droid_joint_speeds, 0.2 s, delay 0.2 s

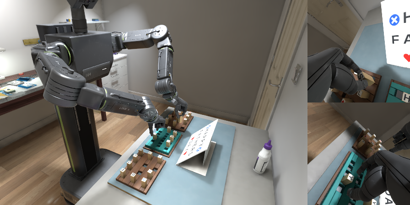R joints 87 32 -116 94 110 -30 -40, 480 -34 82, 0 0 -100, 8 100 0, 22, tips 12 15 104, 12 63 105, 6 36 58, -9 34 52, -18 34 47. L joints 104 8 -136 89 77 -73 138, 555 110 113, 0 0 -100, -58 -82 0, 4, tips 13 -27 104, 13 -50 105, 6 -37 53, -8 -35 48, -18 -35 43. Torso joints 684. Base. Camera 791 -657 588, -41 79 -45, 89 46 1

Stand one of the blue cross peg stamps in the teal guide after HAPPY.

[-0.08, 0.58, 0.11, 0.21, -1.90, -0.07, 2.38, 0.72, 0.000, 0.000, 0.000, 0.000, 0.000, 0.000, 0.001, -0.001, 0.005, 0.000, -0.001, 0.007, 0.000, 0.000, 0.000, -0.30, 0.44, 0.43, 0.21, -0.83, 0.77, -1.65, 1.00, 0.000, 0.000, 0.000, 0.000, 0.000, 0.000, 0.000, 0.000, 0.000, 0.000, 0.000, 0.000, 0.000, 0.000, 0.000, -0.001, 0.000, 0.000, 0.00]
